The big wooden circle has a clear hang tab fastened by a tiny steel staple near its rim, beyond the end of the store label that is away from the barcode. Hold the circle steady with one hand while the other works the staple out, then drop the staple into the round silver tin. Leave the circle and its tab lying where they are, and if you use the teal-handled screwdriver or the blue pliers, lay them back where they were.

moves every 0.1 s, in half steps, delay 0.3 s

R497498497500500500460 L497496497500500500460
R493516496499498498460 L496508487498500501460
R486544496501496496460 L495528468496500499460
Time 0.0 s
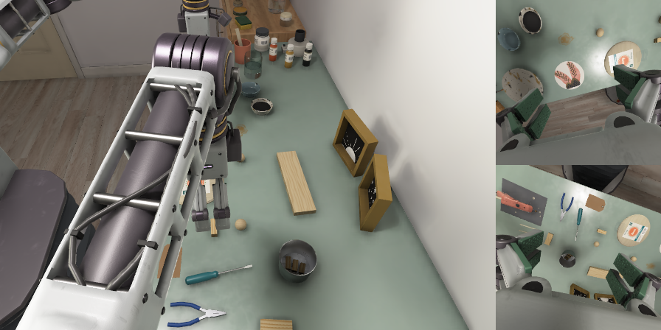C548 R485604325500600500489500599112e459561228 L470615446500600499511499401112e371573462

R477576494503496495460 L492552444491500498460
R471600492502494493469 L491568426487500498460
R466618489502492491500e502546477 L490580413483500499460
R466620489502492491500e500542479 L489582412483500499460
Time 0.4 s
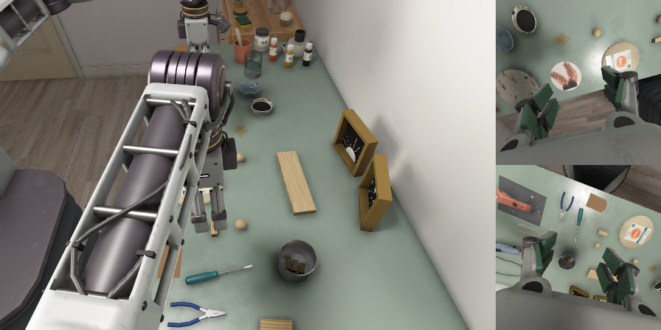C548 R483613325502600501487500599061e460565226 L470621440500600496511496401064e371574463

R464622490502492491500e501542489 L489584412482500497469
R466622491502492491500 L489584412482502497500
R469620492502492491500 L488584412482502497500
R476618494502494493500 L489586412483500499500
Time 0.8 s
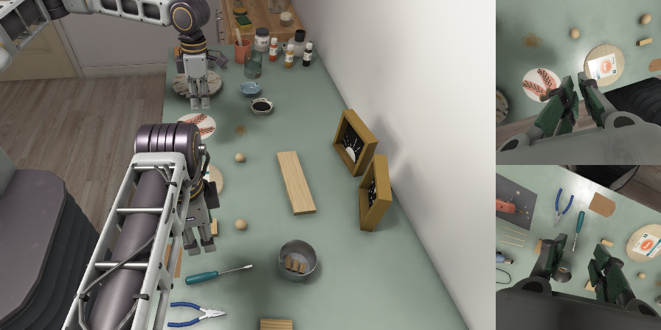C548 R477639323509600502482500598050e460574222 L468639422502599485511484402000e371577463

R484600496e503544510 L490588422485500498500e534502495
R491578496e503532510 L491592432487500498500e540500493
R497544497 L493582454e534508495
R499518496 L495568476495500497500e527516494
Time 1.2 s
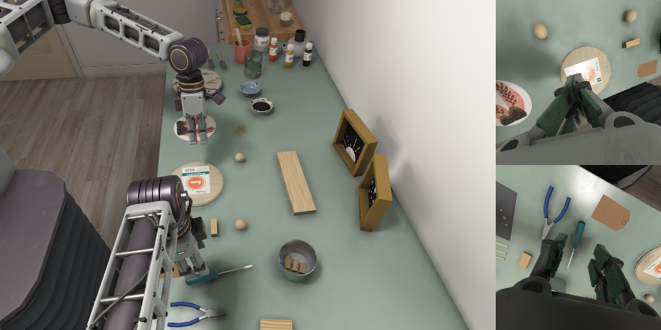C548 R472664322513599503478500598050e460584222 L467658405502596473510473404000e376578462

L498540492e516516498
R498496499 L499514498
hold
hold
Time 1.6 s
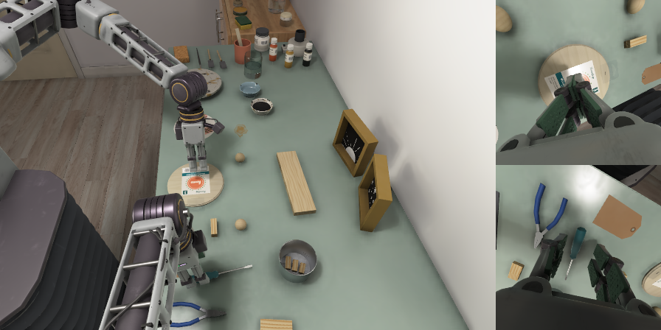C548 R472670321513599503478500598050e460587222 L466673399503595469510469405000e381581461

hold
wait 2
R497494497 L497492497
hold
hold
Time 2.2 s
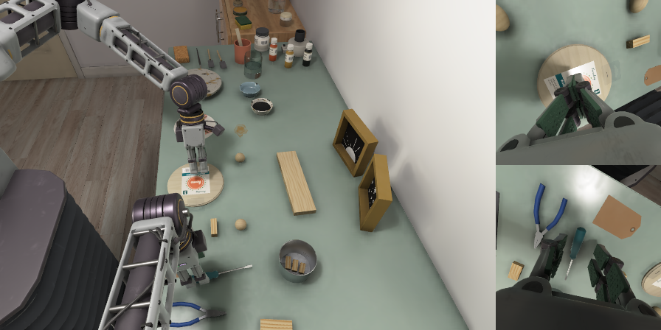C548 R472670321513599503478500598050e460587222 L466673399504595469510469405000e381581461

hold
R501520498500500500490 L497518497
R503540497 L495536497500498500500
R501546498 L495540497
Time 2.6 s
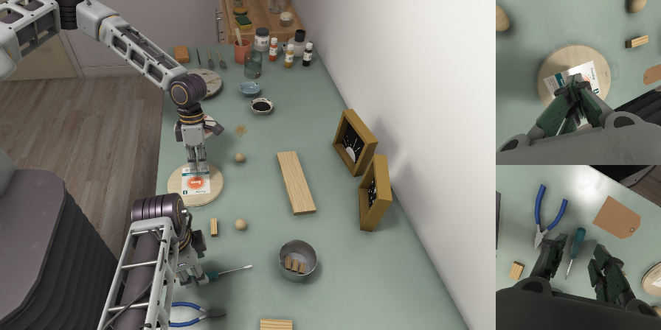C548 R471669321513599503478500598050e460586222 L466672398504595469510469405000e381581461

R501538498 L496530499
R499532496 L498526499
R498526499 L498524499
R498514499
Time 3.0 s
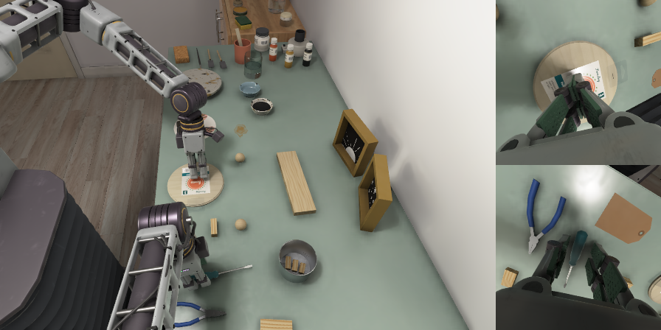C548 R472678321513599503478500598040e460591223 L465680398504595469511469406000e383582461

L498518499
R502500499
R502500499499500498460
hold
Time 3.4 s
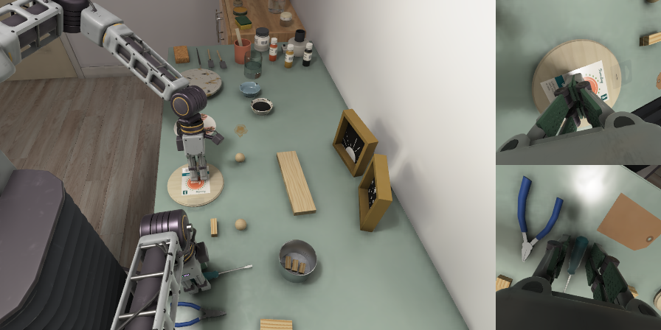C548 R472682321513599503478500598040e460593224 L465681398504595469511469406000e384583461

hold
R501502496500500500500
hold
hold
hold
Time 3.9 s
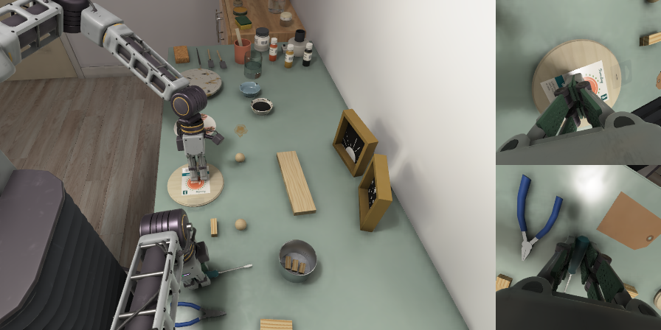C548 R472682321514599503478500598021e460593224 L465681398504595469511469406000e384583461

hold
R500474500499496498500 L497520497
R499448502497490497500e504468499 L497522497
R497432511493470491500e508454512 L497524497
R493438521488448487500e510454528
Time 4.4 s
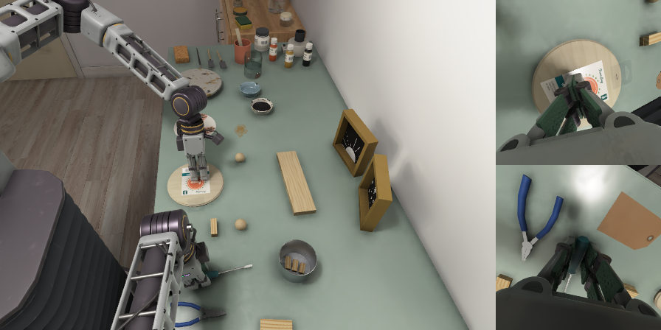C548 R472680321514599503477500597021e460593224 L465681398504595469511469406000e384583461

R493458525483438484500e511460540
R493476527481434483500 L498524499500500500500
R493486527479432483500
R491486527476432482500
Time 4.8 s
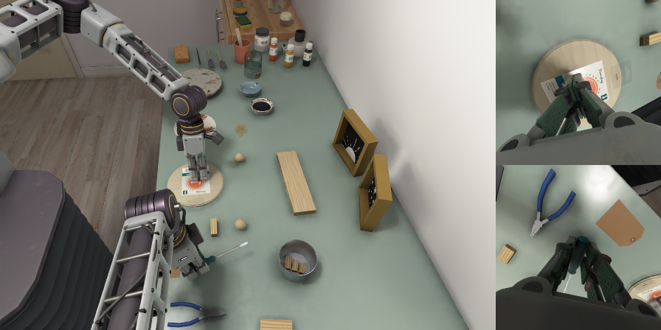C548 R471668325522598501448511585021e462583228 L465681398504595469511469406000e384583461

R491488527474434482500e506466559
R493488527470436483500e504462559
R493488527469436486500e501464562
R491490526469438486500
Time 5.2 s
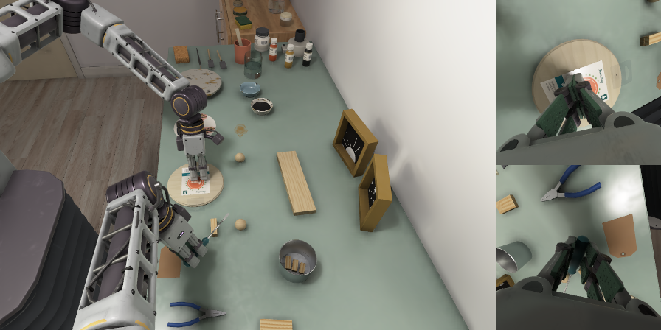C548 R469666331535594498417531546021e464577239 L465681398504595469511469406000e384583461

R492494529467440486500
R492506531470446488500 L499524496
R496520528479464491500
R498528521490482494500
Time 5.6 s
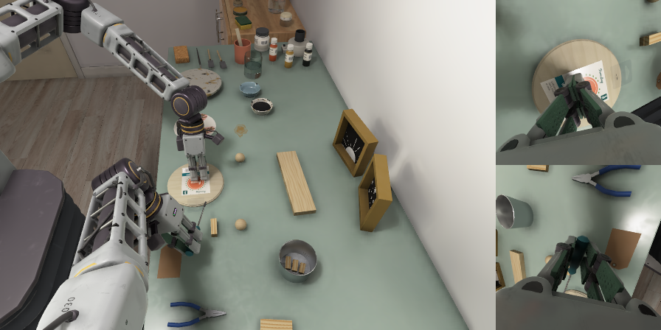C548 R467664337546589495411546497021e463570252 L465681398504595469511469406000e384583461

R499520511496494499500
hold
hold
R499498498
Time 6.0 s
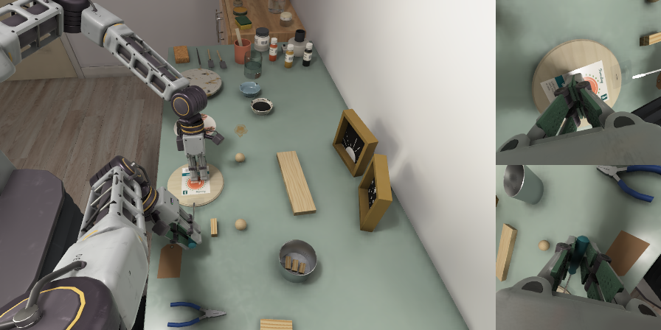C548 R466669342551586494416548476021e463571261 L465681398503595469511469406000e384583460

hold
hold
hold
R502500499
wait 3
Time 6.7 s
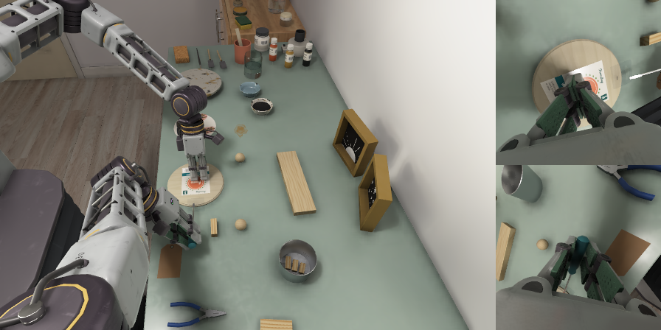C548 R466669342550586494415548476021e463572260 L465681398503595469511469405000e384583460

R505490509487500498500
R507482519474500497500
R503478526466500497500e481490580
R498480523468500497500 L498524499
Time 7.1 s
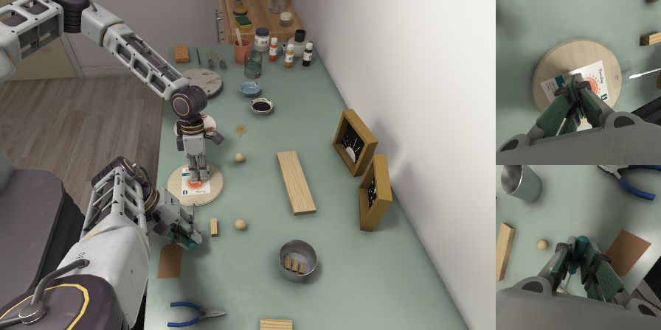C548 R467669342551586492416548475021e462571262 L465681398503595470511469405000e384583461

R498490515480500497500
R499502504
R501506498 L499524496
hold
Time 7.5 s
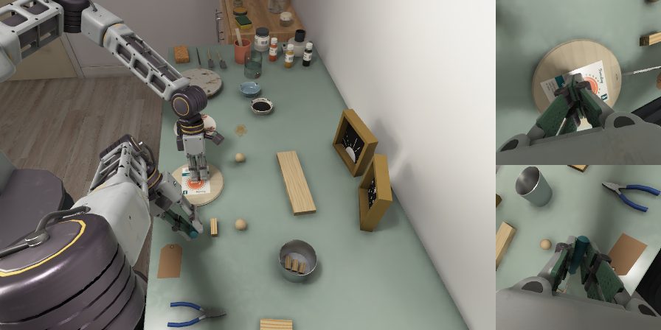C548 R467666347553581474417543466021e459570276 L465681398504595469511469406000e384583460

hold
R499490513483500499500
R499476527468498497500
R500470535461496494500
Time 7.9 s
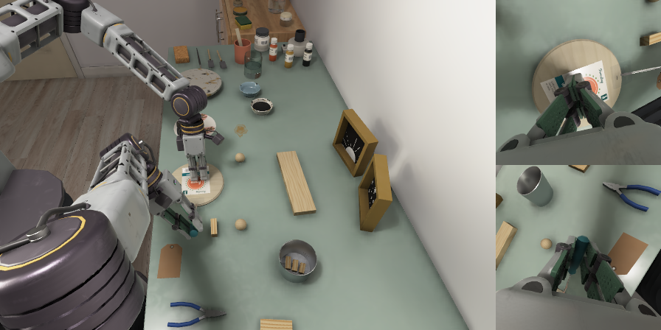C548 R467666347553581475417544466021e459571276 L465681398504595469511469405000e384583460

R502472535463492494500 L498524499
R501476533467490495500
R502480535469490494500e470538556
R502488529478492496500e485558533
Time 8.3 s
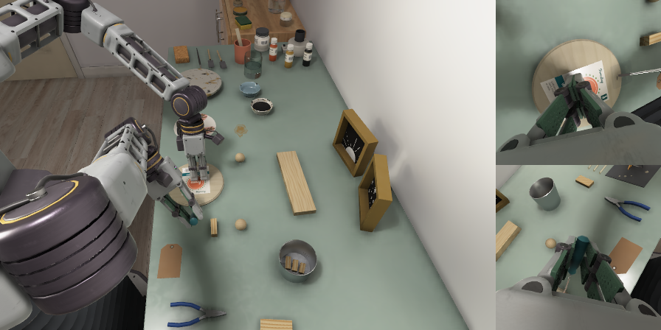C548 R467660354556572459419537455021e452571290 L465681398504595469511469406000e384583460

R503500518491490498500e498540507 L499524496
R503508512500490500500e499518504
R501512510e499512502
R499512511e499516502
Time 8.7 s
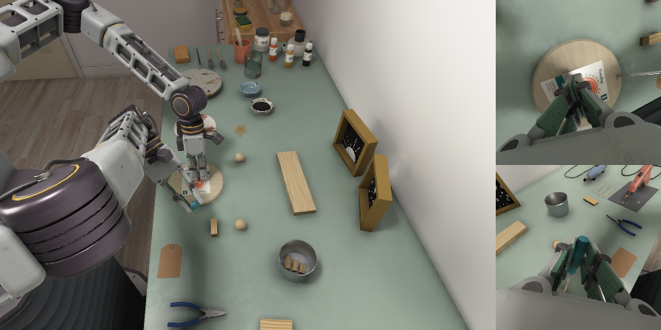C548 R468657359560563451423531445021e449579297 L465681398504595469511469406000e384583460

hold
R498514509504498499500
R496514509506494498500
R496514507505492496500
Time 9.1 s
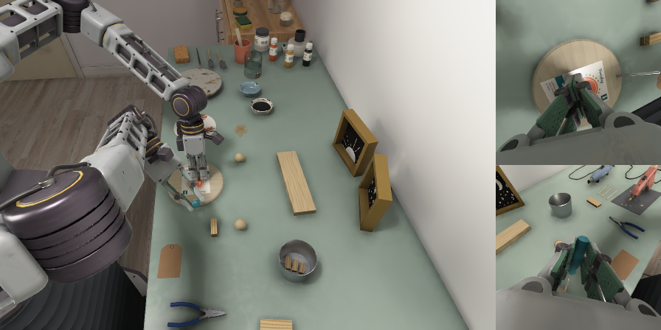C548 R468657359561562451424530443021e449580297 L465681398504595470511469405000e384583460

R496514507507490496500
R496514507505490496500
R496514509505490496500
R496514507505490496500
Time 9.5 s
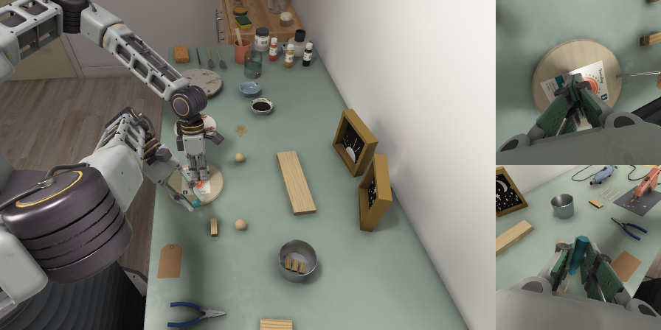C548 R468657359565560454427533440021e449579297 L465681398504595470511469405000e384583460

R496514507505490496500
R496514507505490496500
R496514507505490496500
R496514507506492498500
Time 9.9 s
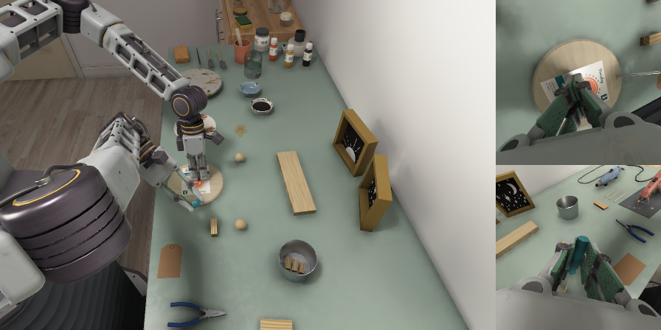C548 R468657359570557458432537436021e449578297 L465681398504595470511469405000e384583460

hold
R496514509
hold
hold
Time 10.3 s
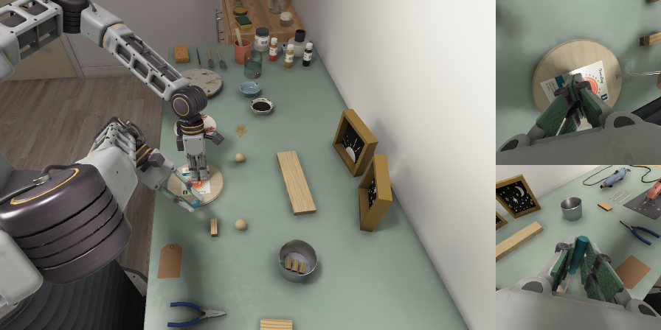C548 R468657359573556461436539434021e449577296 L465681398503595470511469405000e384583460

R495518504509498502500
R493522496515502502500
R490524493520506503500
R490522494518510505500
R488522495518512505500
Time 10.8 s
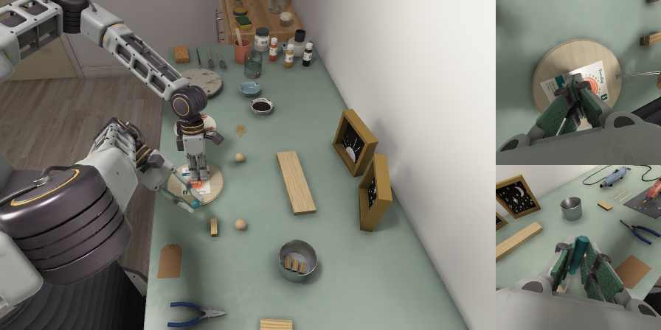C548 R467658358573557463435542437021e450577295 L465681398504595470511469405000e384583460

R486522496518512503500
R486522496518510503500
R489520497516508504500
R491518498514506506500
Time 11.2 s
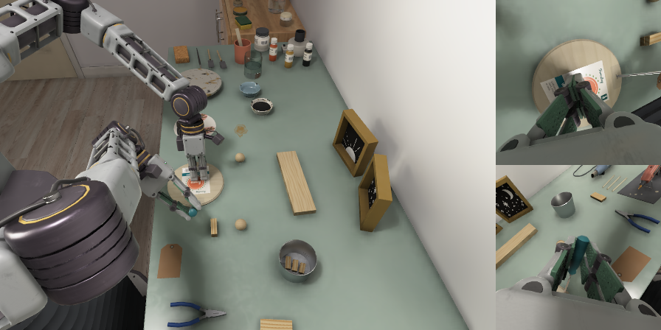C548 R465660355569562463429548448021e453579291 L465681398503595470511469405000e384583460

R494518500512506507500
R495514504
R495510505505500503500
hold
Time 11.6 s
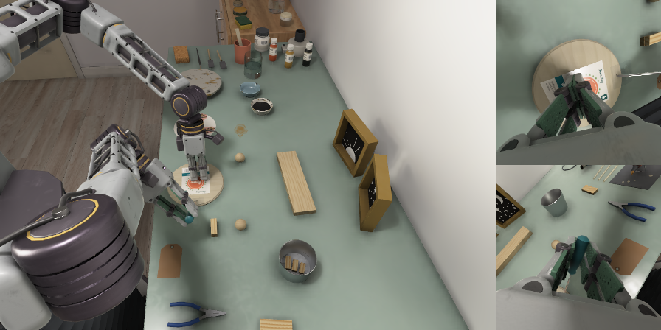C548 R464662353566566464425551458021e455581287 L465681398503595470511469405000e384583460

hold
hold
hold
hold
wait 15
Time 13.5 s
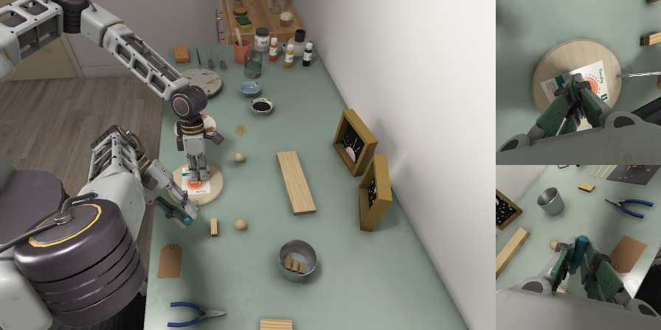C548 R464662352565567464424551459021e455581287 L465681398504595470511469405000e384583460

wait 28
R497510505507502509500
R497514503511508516500
R501514502512510520500
R501512504509506518500
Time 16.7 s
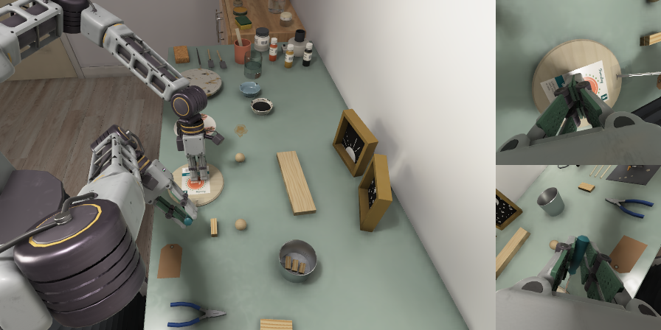C548 R464662352565567464424551460021e455582286 L465681398504595470511469405000e384583460

R503510503509502516500
R503512503510502514500
R503510503508502514500
R504510505508502512500e506502484
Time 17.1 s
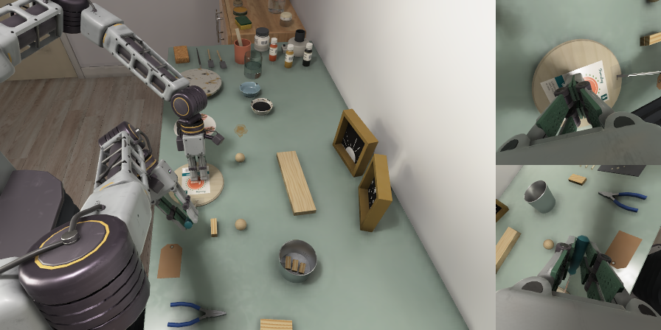C548 R465664351554576463416544468021e458584281 L465681398503595470511469405000e384583460

R504508507506500513500 Le513502496
R504504505502502514500
R506500498498502513500 L498524499
R506502498499502511500
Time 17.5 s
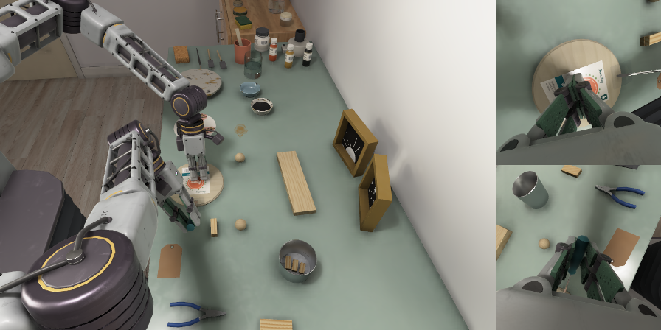C548 R466665351546582466412538472021e459584278 L465681398504595470511469405000e384584461

hold
R503500497499502502500
hold
R501500498
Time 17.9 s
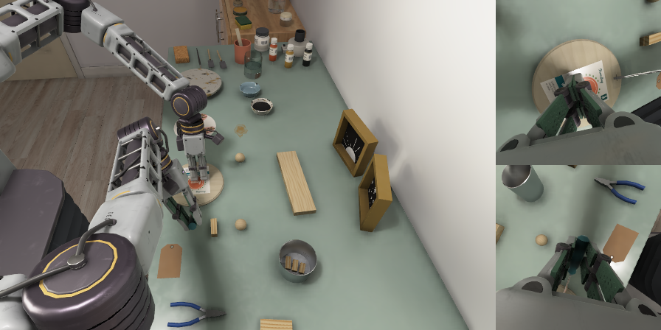C548 R467665352538586466408530473021e459585277 L465681398504595469511469406000e384583461

hold
hold
R501496489498496494500
R500492479499492488500
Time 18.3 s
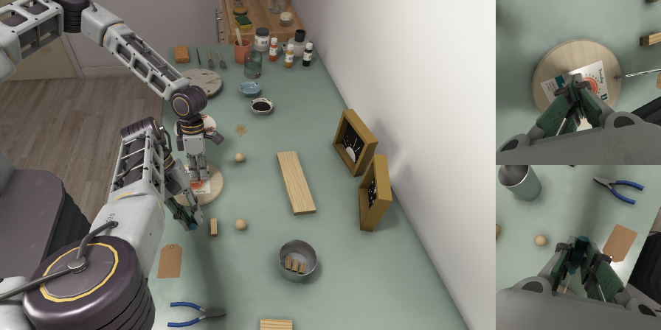C548 R467665352537586466408529473021e459585277 L465681398504595469511469406000e384583461

R501480475501492487500
R500470471502498493500
R504470462515518496500 L499524496
R507480452530540496500
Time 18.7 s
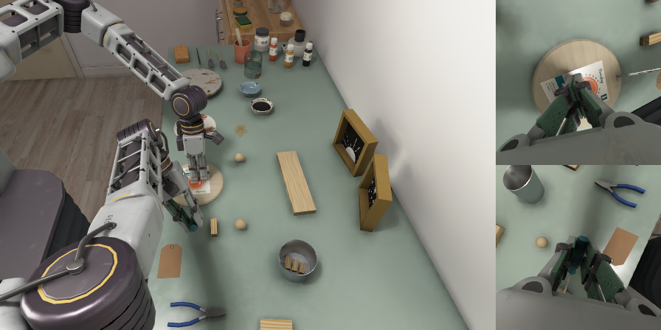C548 R467664349543584467411534470021e460583274 L465681398504595469511469406000e384583460

R510500454541554497500
R507516459543560498500
R506526461544566500500
R506526463542566501500 L498524499
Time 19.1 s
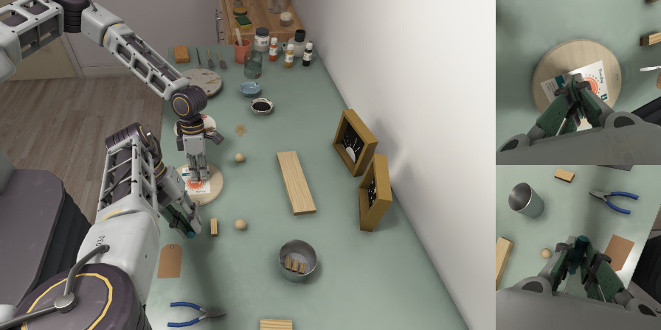C548 R468659341542587472409541491021e463583260 L465681398504595469511469406000e384583460

R509524464540566503500e495536423
R508524462539568506500e490534422
R506524463535568507500e485540425
R506526463532570510500e481542424
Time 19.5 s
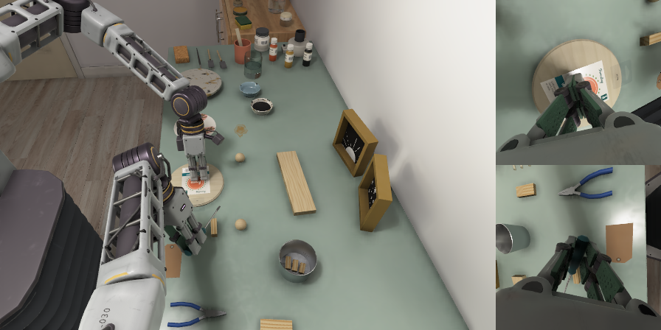C548 R470665333531594484418535546021e464591243 L465681398504595469511469406000e384583461

R507528465530568512500e477540427
R505532467528562511500e476536436 L499524496
R504536476519544509500
R502536487510524506500
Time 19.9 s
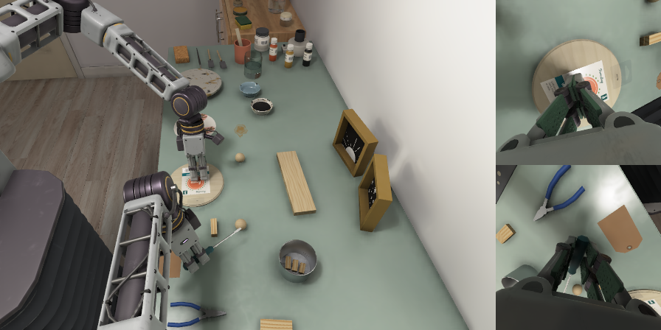C548 R471670325520598496451514586021e460599227 L465681398504595469511469406000e384583461

R503536495505510503500
R499534498502504501500 L498524499
R499520498
hold
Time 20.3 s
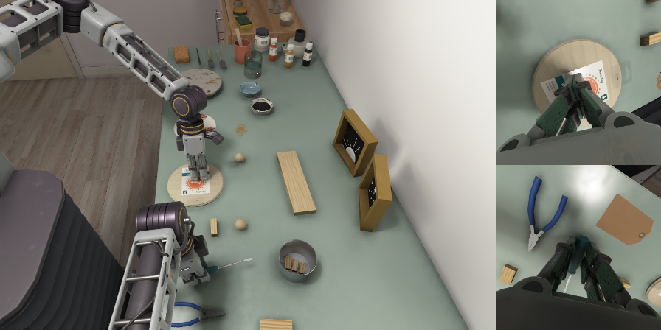C548 R472678321514599503477500597021e457605221 L465681398504595469511469405000e384583461

hold
R499502498499500498513
L499524496
hold
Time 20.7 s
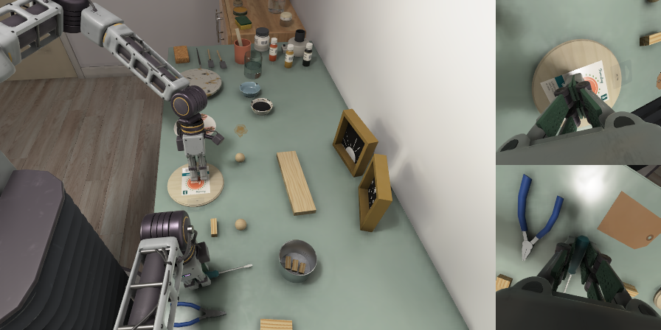C548 R472682321513599504478499598021e456606221 L465681398504595469511469406000e384583461

hold
R500486500500500500500
R501460502
R501440516511514503496 L498524499
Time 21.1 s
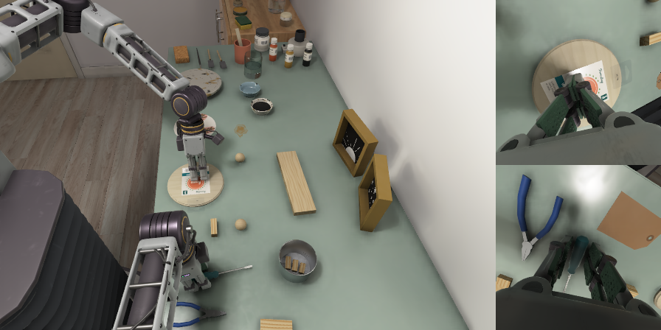C548 R472682321514599503478500598034e456606221 L465681398504595469511469406000e384583460

R496438538527536509500e497496488
R491456557540552516500e491516490
R492478567544560523500e485536492
R491494569546560529500e480552495
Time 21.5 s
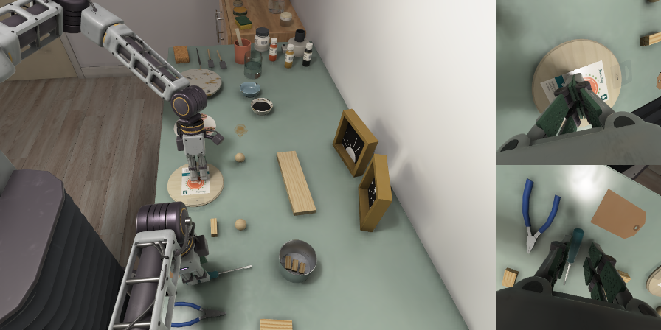C548 R472672325512599511490490599030e456605219 L465681398504595469511469406000e384583461

R493496571544560531500e479554498 L499524496
R491496571543560536500e477556500
R491496571543558540500e474558503
R491498571542554544500e473560506
